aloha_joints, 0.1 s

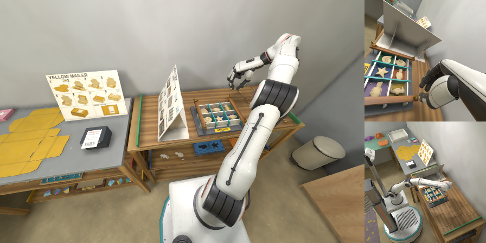R joints 41 42 49 0 118 -139, 631 -309 193, 4 4 -100, 50 87 5, 13, tips 22 49 176, 34 83 178, 9 83 178, -14 57 94, -30 56 85. Torso joints 389. Base. Camera 18 142 652, 64 -10 -77, -16 -99 0
[0.715, 0.736, 0.851, -0.002, 2.055, -2.432, 0.09, 0.022, 0.049, 0.176, 0.034, 0.083, 0.178, 0.009, 0.083, 0.178, -0.014, 0.057, 0.094, -0.030, 0.056, 0.085, 0.389, 0.000, 0.000, 0.000]

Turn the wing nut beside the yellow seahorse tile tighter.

[0.695, 0.886, 0.644, -0.135, 2.269, -2.616, 0.09, 0.021, 0.049, 0.177, 0.034, 0.083, 0.178, 0.009, 0.084, 0.178, -0.014, 0.057, 0.094, -0.030, 0.056, 0.085, 0.389, 0.000, 0.000, 0.000]
